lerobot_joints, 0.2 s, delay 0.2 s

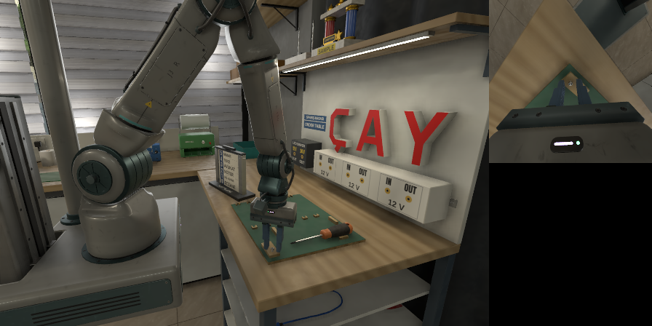R joints 21 32 24 136 -42 20 -13, 404 -1 915, -1 0 -100, -80 60 0, 22. Torso joints 607. Base. Camera 192 -513 1285, 25 93 -25, 96 -27 -2
{"j1.pos": 21.5, "j2.pos": 32.2, "j3.pos": 24.2, "j4.pos": 135.8, "j5.pos": -41.8, "j6.pos": 19.5, "j7.pos": -13.4, "grip.pos": 20, "t1.pos": 607.0, "forward.pos": 0.0, "left.pos": 0.0, "turn_left.pos": 0.0}

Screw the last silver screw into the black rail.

{"j1.pos": 20.9, "j2.pos": 32.6, "j3.pos": 23.5, "j4.pos": 135.8, "j5.pos": -42.3, "j6.pos": 19.1, "j7.pos": -13.0, "grip.pos": 0, "t1.pos": 607.0, "forward.pos": 0.0, "left.pos": 0.0, "turn_left.pos": 0.0}
